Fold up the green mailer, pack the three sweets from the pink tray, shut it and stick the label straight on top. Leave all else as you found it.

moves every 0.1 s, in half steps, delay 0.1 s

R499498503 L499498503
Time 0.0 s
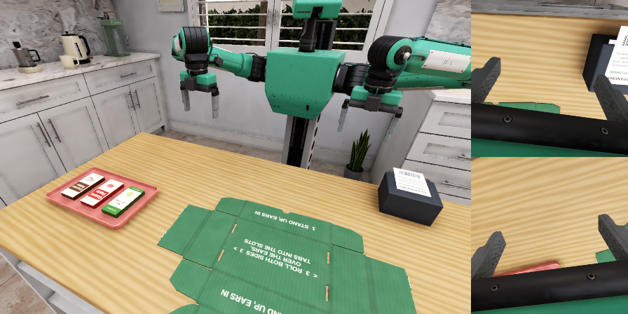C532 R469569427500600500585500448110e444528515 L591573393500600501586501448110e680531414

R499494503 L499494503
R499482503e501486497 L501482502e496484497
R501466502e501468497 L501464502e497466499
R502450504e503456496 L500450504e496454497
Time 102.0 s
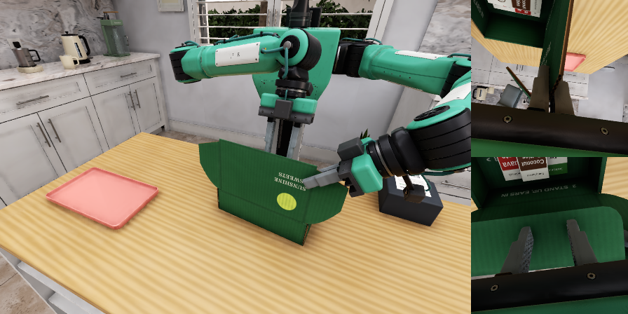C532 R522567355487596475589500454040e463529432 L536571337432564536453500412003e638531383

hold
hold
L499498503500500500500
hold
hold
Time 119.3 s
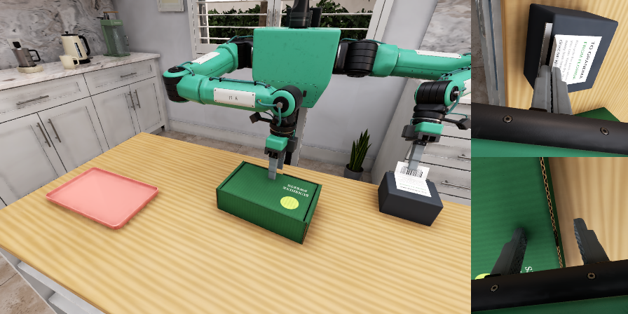C532 R528600384497600495550506587056e453546438 L628594380479589458461453421000e715539455

L501448502e501508502
L498424501e500504496
L498412501e495500487
L499404503
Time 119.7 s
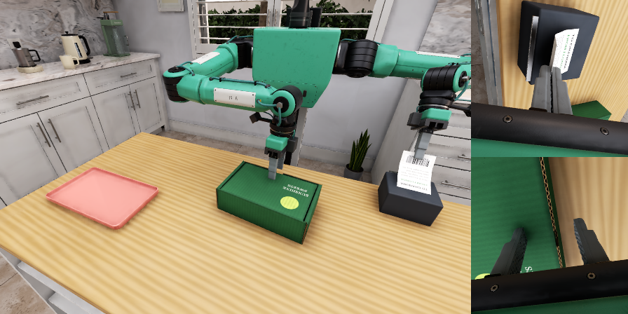C532 R528600384497600495550506587056e453546438 L628580380479589459461454421000e715541455

L499408503
L497442504
hold
hold
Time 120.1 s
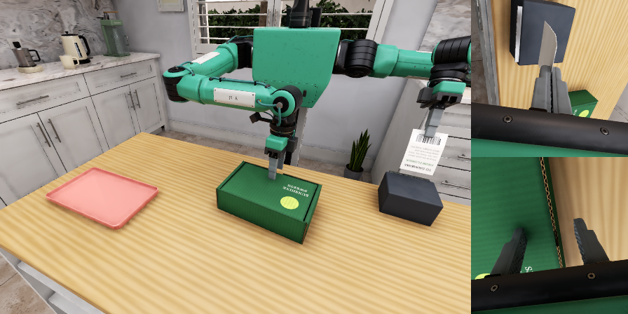C532 R528600384497600495550506587056e453546438 L628567380479589459461454421000e714539452

L500498500
R499498503 L491498500498500501500
R499480503 L453502499493500504500
R499460503 L411506496488500506500
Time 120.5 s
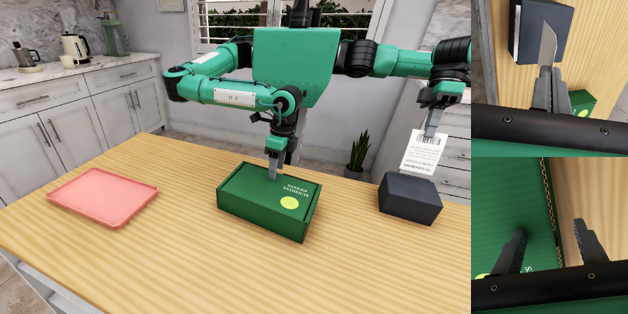C532 R528599384497600495550506587056e453546438 L624568380478587457461451422000e714538450

R498454501 L388508496486502507500
R494462501500500500460 L385508498484502508500
R482474496499500498460 L385508498484502508500
R467484488499500494460e477490512 L386508497484502508500e431444394
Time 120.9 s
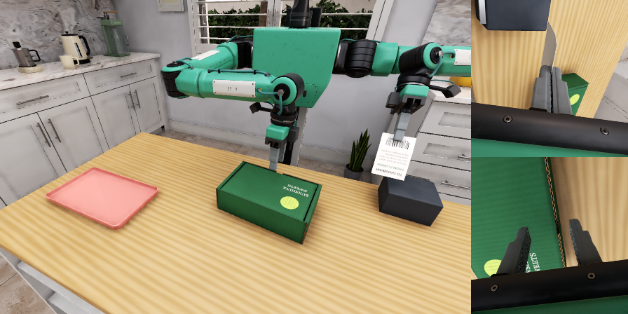C532 R528591384497600495550506587036e452543437 L603570378474582449463442427000e708529435

R456492484499500494475 L386508497486502507500e417444394
R455492482499500494500 L385506498484502508500
R458490483499500494500 L386508497485502510500
R458490483499500494500 L388508496485502510500
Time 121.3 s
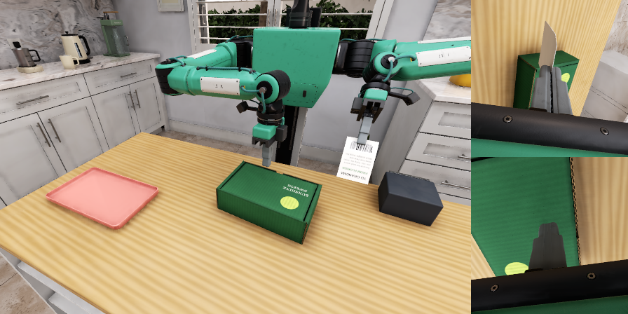C532 R519590380501600495550504587000e447541441 L579572377469574440466433434000e690518413

R459490485497500495500 L388506496484502508500e382488414
R456492484497500495500 L386506497484502508500e378492423
R456490484499500494500 L386506497486502507500e376502433
R456490484499500494500 L386506497486502507500e374508442
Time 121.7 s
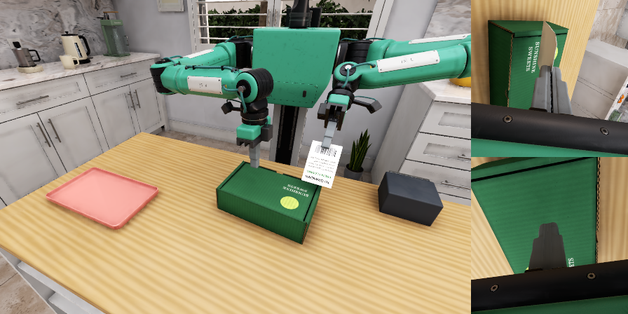C532 R509588375506600494550502587000e441542445 L553574375464564433470423443000e659516391

R458490483499500494500 L389506498485502510500e378514454
R459492485 L389506498485504510500e384518465
R458490483497500495500 L388506496484504508500e381522473
R461490484497500495500 L395504497486502507500e393522480
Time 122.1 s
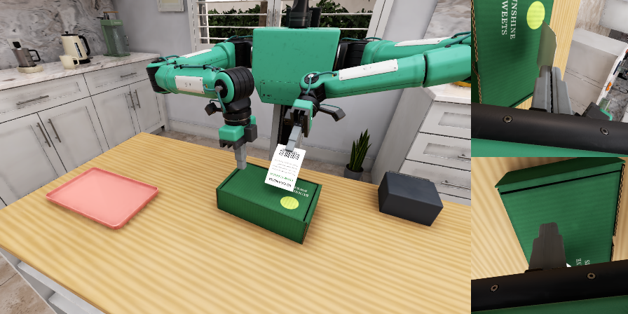C532 R501586372509599493550501587000e438541447 L532575374459555428473417451000e640518384

R475492490 L436502501491500505500e432516490
L477498503e478508496
R504496503 Le497502499
L505498502498502501500
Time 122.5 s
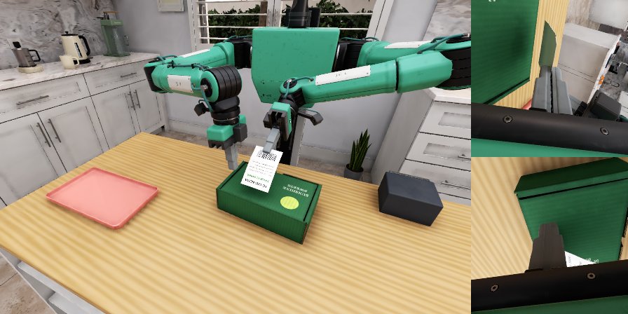C532 R497585370512599492550501587000e436541449 L520576373458551425475414456000e625520382

hold
L500500500500500500500
hold
hold
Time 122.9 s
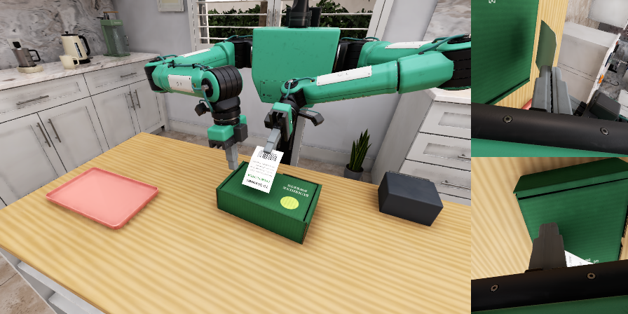C532 R497585370512599492550501587000e436541449 L520576373457550425475414456000e625520382

L503498501
hold
L503498501
hold
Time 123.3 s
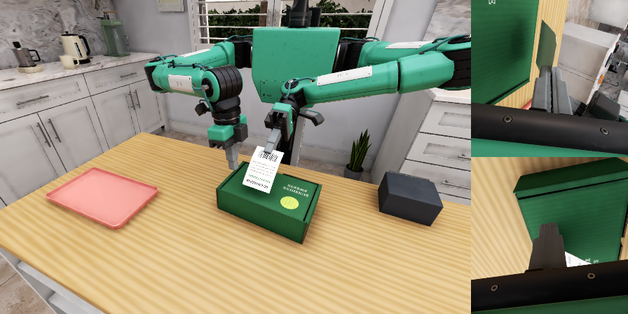C532 R497585370511599492550501587000e436541449 L521576373457550425475414456000e625520382

hold
hold
R515502495 L499520503
R528506488 L498540505
R534510483 L505546511
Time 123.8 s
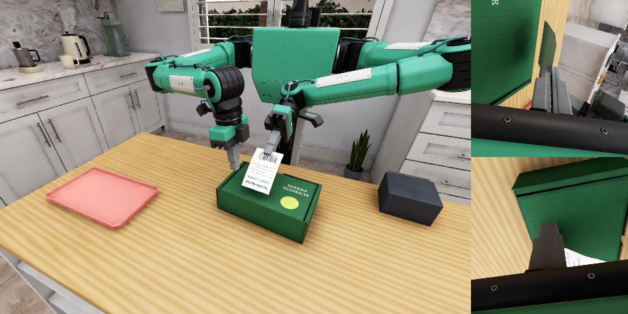C532 R499586369512599492550501587000e437541448 L520579373457550425475414456000e625521381

R534510483 L511542517e496526497
R532510484 L511538521e496522497
R530512485 L510538520
R529516486 L508536516
